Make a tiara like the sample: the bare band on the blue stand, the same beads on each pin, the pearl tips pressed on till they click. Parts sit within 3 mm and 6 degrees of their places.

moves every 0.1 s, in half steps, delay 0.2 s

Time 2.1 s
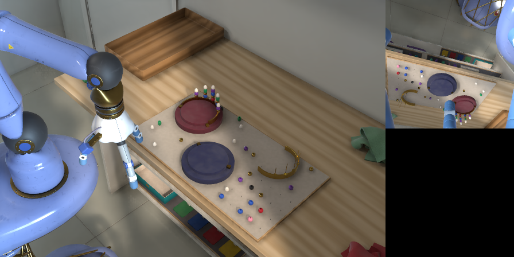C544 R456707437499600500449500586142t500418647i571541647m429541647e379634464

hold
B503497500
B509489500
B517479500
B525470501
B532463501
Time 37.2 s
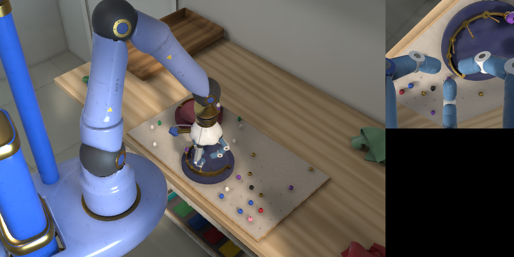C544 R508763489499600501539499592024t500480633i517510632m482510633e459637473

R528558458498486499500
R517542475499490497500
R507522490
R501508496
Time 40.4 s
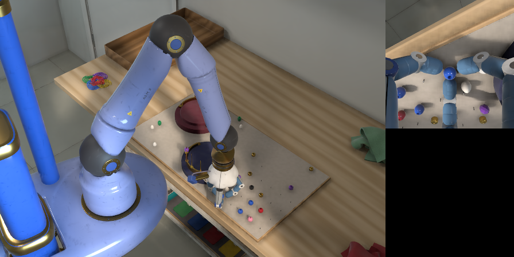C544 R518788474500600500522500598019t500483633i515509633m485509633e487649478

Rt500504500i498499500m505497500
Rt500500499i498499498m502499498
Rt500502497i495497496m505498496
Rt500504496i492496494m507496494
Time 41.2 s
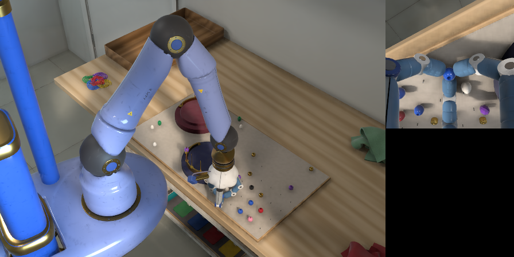C544 R518788474500600500522500598011t500486631i512507631m489506632e487650478

R499476502e475488512
R489448512e443472513
R479426524
R466418537499498502500
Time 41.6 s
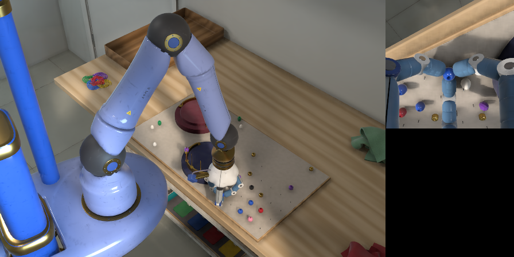C544 R518785474500600501522499597011t500486632i511507632m488506632e484648479

R455418549499496502500
R445430562
R436448571499496502500
R432472577
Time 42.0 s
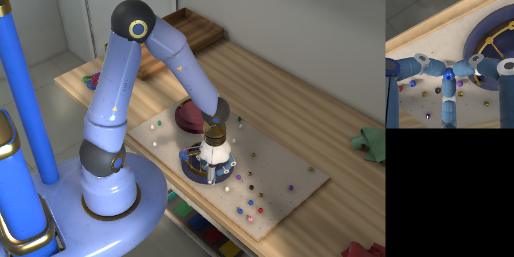C544 R511768482501600501521499598011t500486632i511507632m488506632e464639475

R433494576499496502500
R449510559
R466518537502498501500
R483512518
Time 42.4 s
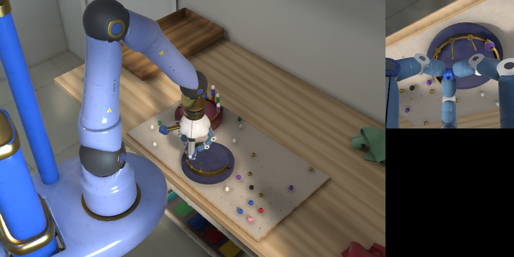C544 R497761498501600500518500598011t500486632i511507632m488506632e453635470

hold
hold
hold
R500502500
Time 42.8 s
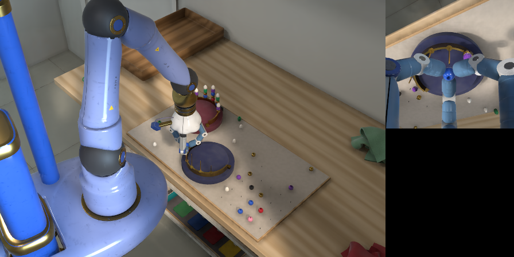C544 R492763503500600500518500598011t500486632i511507632m488506632e453636473

R500510500i495496497m507498497
R500518500
R500520500
R500520500
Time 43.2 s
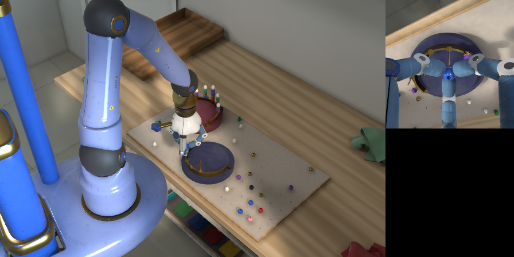C544 R492765503500600500518500598011t500486632i512506632m489506632e453636474

R500530500
R500540500
R500546500
R501542498
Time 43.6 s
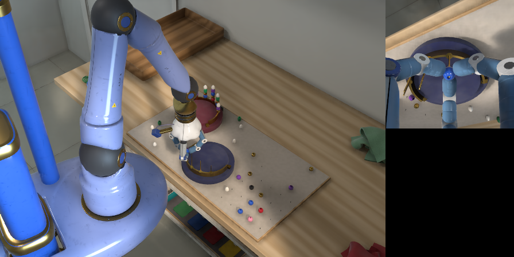C544 R492771503500600500517500598011t500485632i512506632m489506632e456638480

R501524498
hold
R498500499
hold
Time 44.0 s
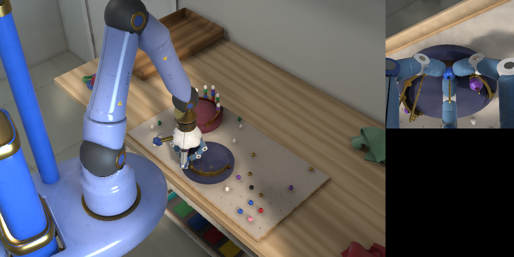C544 R493778503500600500517500598011t500485632i512506632m489506632e461642487

hold
R500500500
hold
hold
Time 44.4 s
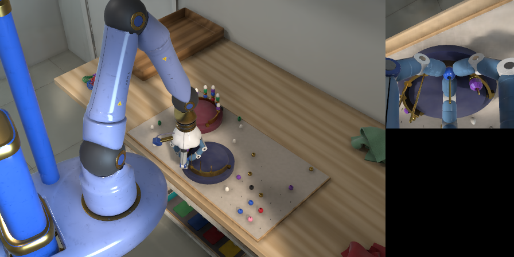C544 R492778503500600500517500598011t500486632i512506632m489506632e461642487

hold
hold
hold
hold
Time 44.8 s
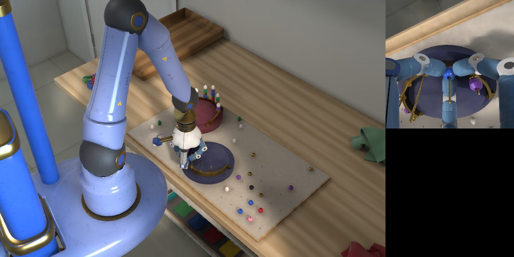C544 R492778503500600500517500598011t500485632i512506632m489506632e461642487

hold
hold
Rt500503498i494497496m505497496
Rt500501500i498499499m502499499
Rt500499500i501500500m500501500
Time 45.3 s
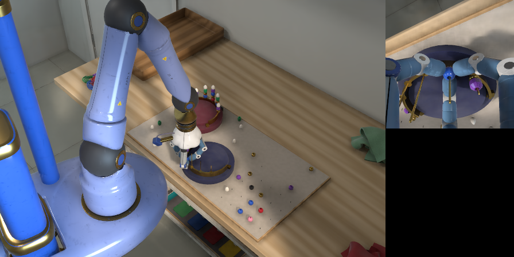C544 R492778503500600500517500598011t500485632i512506632m489506632e461642487

Rt500499500m499501500
Rt500498500i502501500m499501500
Rt500498500i502501500m498501500
Rt500495500i505503500m496503500
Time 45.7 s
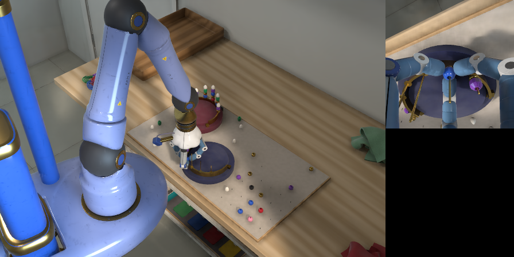C544 R493778503500600500517500598013t500484632i513507632m488507632e461642487

Rt500494500m495503500
Rt500494501
Rt500499500
R500498500
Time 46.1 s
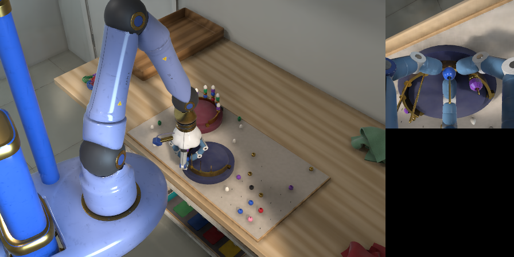C544 R492778503500600500517500598022t500480632i517509632m484509632e461642487

R500484500t500502500
R500466500
R500446500
R503434502
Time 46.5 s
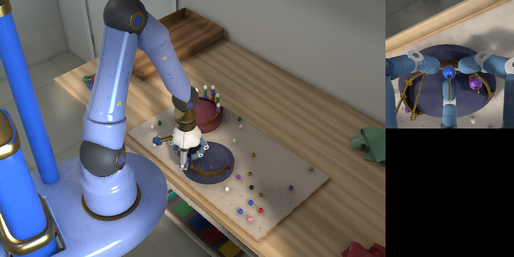C544 R492777503500600500517500598025t500479632i518510632m482510632e460641486

R527438506e477486466
R556452513
R579484521
R590514524
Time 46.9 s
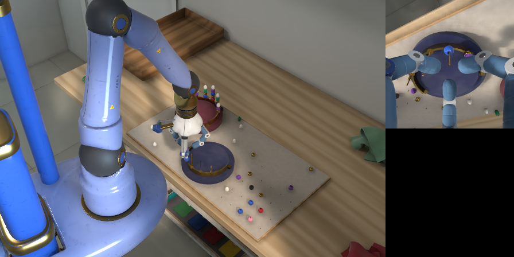C544 R495764504500600501518499598025t500479632i518510632m482510632e453637476

R592530525
R592534525
R592536525
R592536525
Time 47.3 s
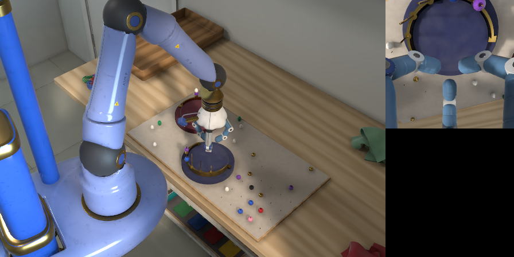C544 R513765509499600500518500598025t500479632i518510632m482510632e463642487

R590534524e560554540
R588534523
R572528519
R552520513
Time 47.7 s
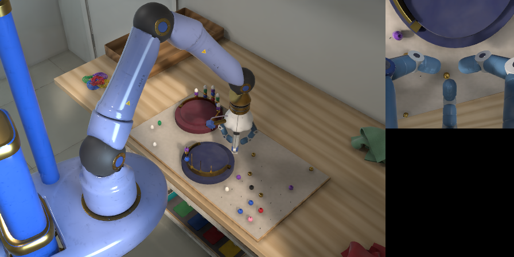C544 R533773514499600499518501598025t500479632i518510632m482510632e477654498

R527512506
R509504504501502498500
hold
hold
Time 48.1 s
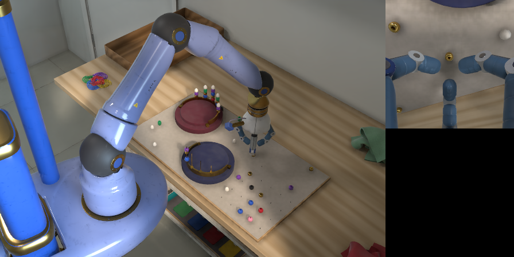C544 R545778517499600500518500598025t500479632i518510632m482510632e485662501

R501516498
R501532498
R501536498
R501532498
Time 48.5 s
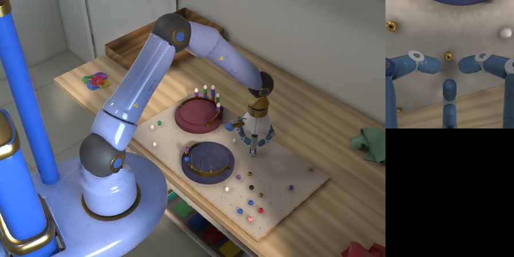C544 R545779518500600500518500598025t500479632i518510632m482510632e486663501

R501530498
R500526500
R500514500
hold
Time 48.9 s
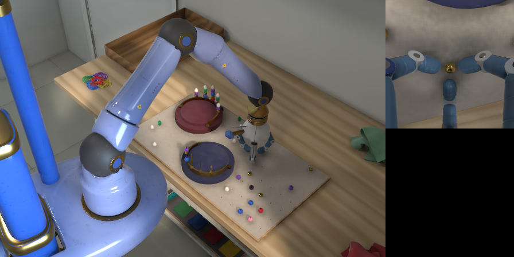C544 R545787517500600500518500598025t500479632i518510632m482510632e489667503

Rt500500501i500501501
hold
Rm500500501
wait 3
Ri499501501
Rt500499501
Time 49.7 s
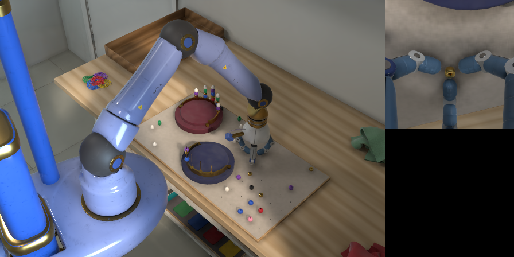C544 R545788517500600500518500598025t500480632i518510632m482510632e490667503

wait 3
Rt500499501
Rt500501501i498500501m501499501
Rt500505500i495498500m504498500
R500502500
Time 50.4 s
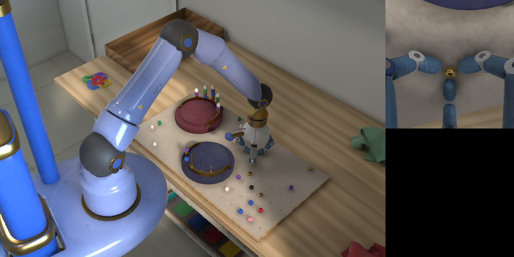C544 R545788517500600500518500598025t500480632i518510633m482510633e490667503

Rt500505500i495497500m505497500
Rt500504500i496497500m505498500
Rt500504500i496497500m504498500
Rt500504500i495497500m505497500
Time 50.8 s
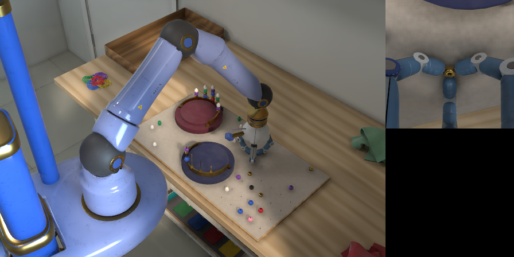C544 R546788518500600500518500598015t500485633i513508633m486508633e490667503

Rt500504500m505497500
Rt500500499i498499498m502499498
Rt500502497i495498496m505498496
Rt500504496i493496494m507496494
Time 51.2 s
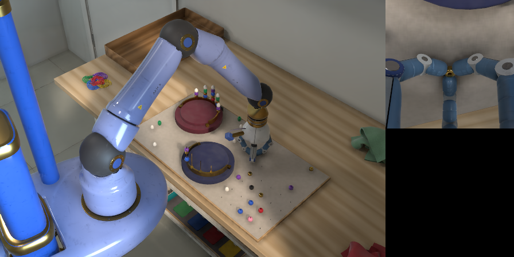C544 R546788518500600500518500598009t500488633i511506634m489506634e490667503

R498494499
R497484498
R477468494
R453454488m506497496
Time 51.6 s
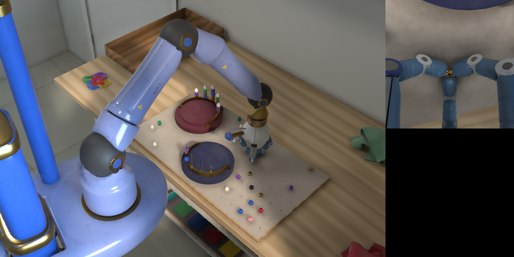C544 R545787517500600500518500598008t500488632i510505632m490506632e489667503

R430450482e440442482
R415454477e433440477
R407456477499498502500e430440468
R406456476
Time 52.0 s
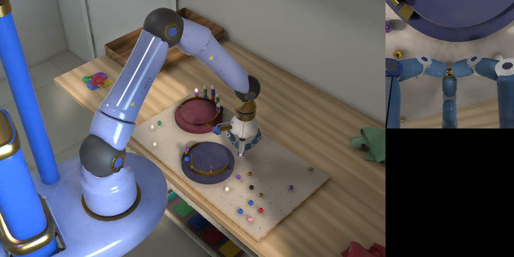C544 R534778514501600501518499598008t500488632i510505632m490506632e481657499

R406456476
R406458476
R406462476
R406466476
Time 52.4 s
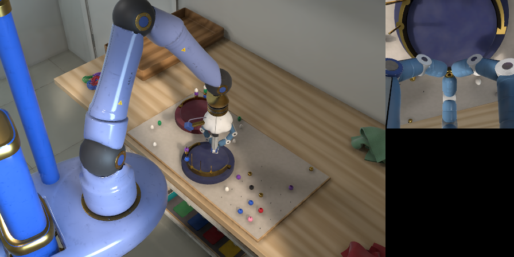C544 R513768509501600501518499598008t500488632i510505632m490506632e465644490

R422482480
R445500485
R471506493
R491502496
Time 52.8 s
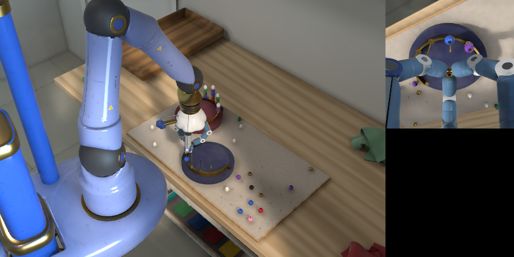C544 R495762504501600501518499598008t500488632i510505632m490506632e453636475

R498500499
hold
hold
R500508500
R502520501
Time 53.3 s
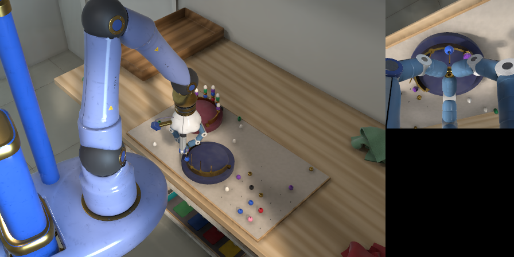C544 R492763503500600500517500598008t500488632i510505632m490506632e452636473

R502524501
R500520500
R500522500
R500526500
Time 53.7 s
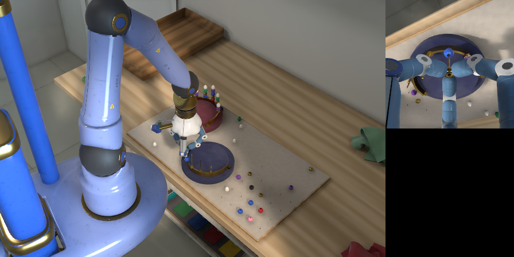C544 R493767503500600500518500598008t500488632i510505632m490506632e454637477

R500528500
R500528500
R500518500
R500506500
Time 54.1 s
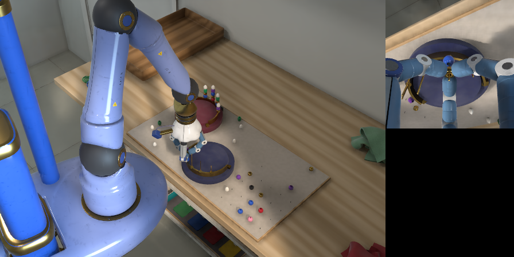C544 R492772503500600500518500598008t500488632i510505632m490506632e456639483

hold
hold
hold
Ri495497497m505497497
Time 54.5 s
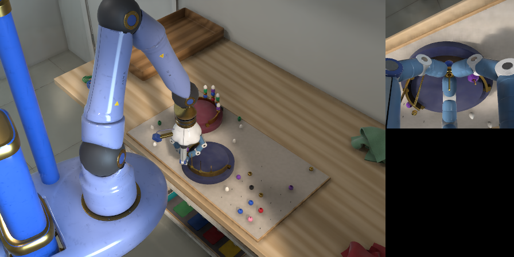C544 R492775503500600500517500598008t500488632i510505632m490506632e458640485

Rt500501499i498499499m502499499
Rt500499500i501500500m499500500
Ri501501500m499501500
Rt500498500i502501500m499501500
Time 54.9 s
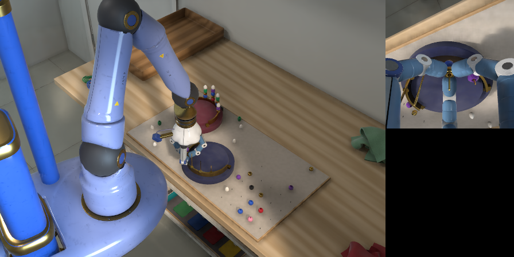C544 R492775503500600500518500598008t500488632i510506632m489506632e458640485

Rt500498500m498501500
Rt500495500i504503500m496502500
Rt500495500i505503500m495503500
Ri505503500
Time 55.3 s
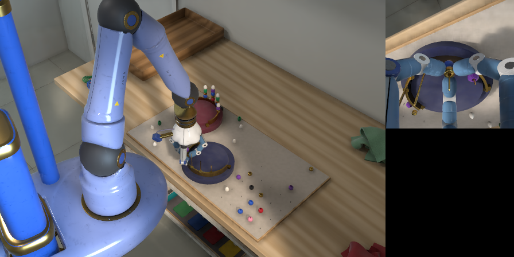C544 R492775503500600500518500598013t500485632i512507632m487507632e458640484

Rt500497500
hold
R500492500m499501500
R500484500
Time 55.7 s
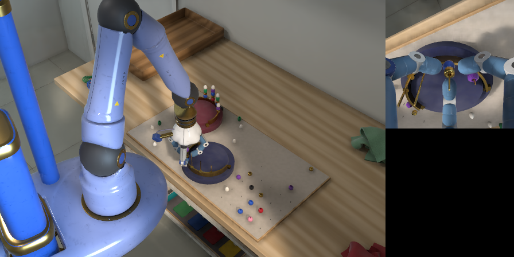C544 R492775503500600500518500598023t500480632i517510632m483509632e458640485

R499464502500498500500
R494446508500496500500
R482462534500490500500e469490482
R470492564500482500500
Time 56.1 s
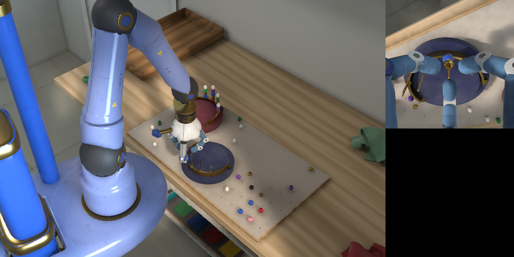C544 R492769504500600500517500599025t500479632i518510632m482510632e455638481

R462512583500476500500
R460518586500474500500
R458520585500476500500
R457520587502476501500
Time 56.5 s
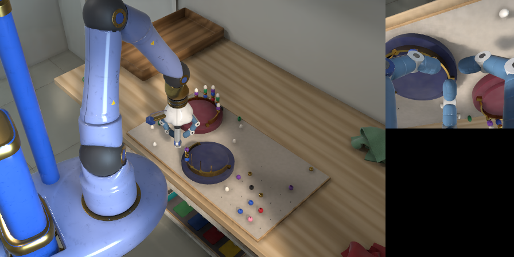C544 R485767518500600500502500600025t500479632i518510632m482510632e451638482

R460520586502474501500
R460518586502474501500
R458518585502476501500e483530551
R460520582502476501500e481532550
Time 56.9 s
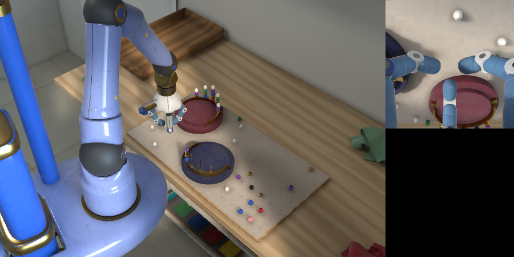C544 R476772537500600499483501599025t500479632i518510632m482510632e448644495

R470520564503480499500
R480520542503486499500
R489512519
R497504508
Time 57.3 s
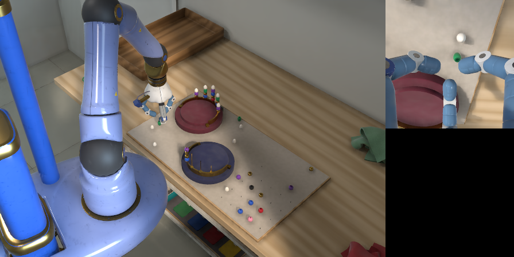C544 R469776552500600499468501595025t500479632i518510632m482510632e444651505

hold
hold
R500516500
R500532500
R501536503
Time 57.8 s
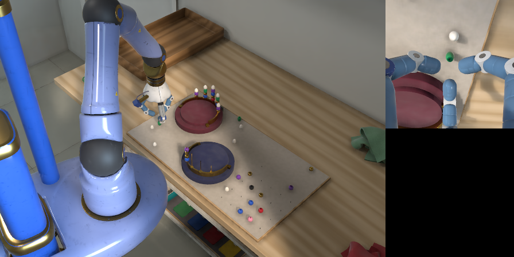C544 R468777554500600500466500594025t500479632i518510632m482510632e444652507

R502532501
R500530500
R500526500
R500514500
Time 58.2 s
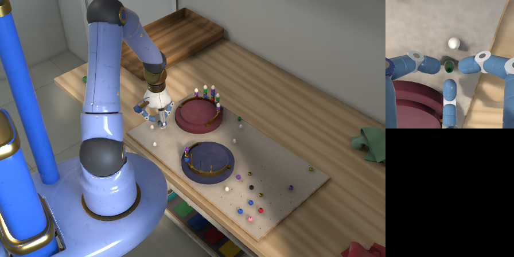C544 R468785555500600500466500594025t500479632i518510632m482510632e445656512

hold
Rt500500501m500500501
Ri500500501
hold
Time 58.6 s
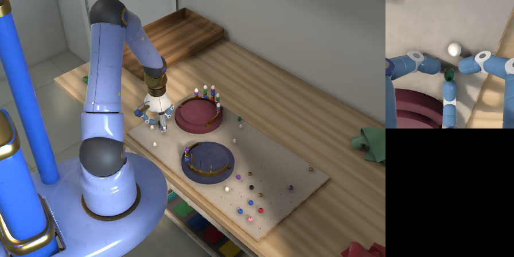C544 R468788555500600500466500594025t500479632i518510632m482510632e446658513

Rt500500501
Ri500501501
Rt500500501
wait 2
R500504500t500500501
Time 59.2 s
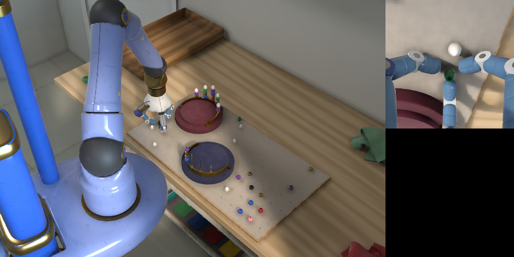C544 R468788555500600500466500594025t500480632i518510632m482510632e446658513

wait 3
Rt500502501i499499501m502499501
Rt500504500i496498500m504497500
hold
R500504500t500505500i495497500m505497500
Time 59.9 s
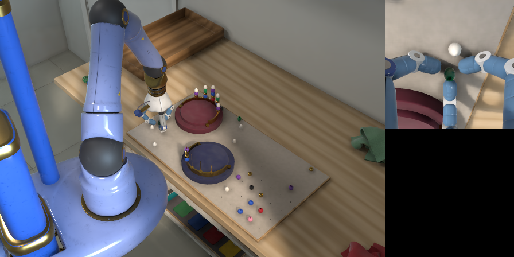C544 R468788555500600500466500594025t500480632i518510632m482510633e446658513

Ri496498500m504498500
Rt500503500i496498500m504498500
Rt500504500i496497500m504498500
Rt500504500i496497500m504497500
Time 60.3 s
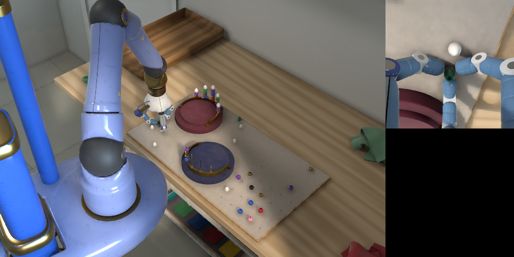C544 R468788555500600500466500594015t500485632i514508633m487508633e446658513

Rt500499500i500500501m502499500
Rt500500499i497499498m503499498
Rt500502498i495497496m505497496
Rt500505497i493496495m507496495
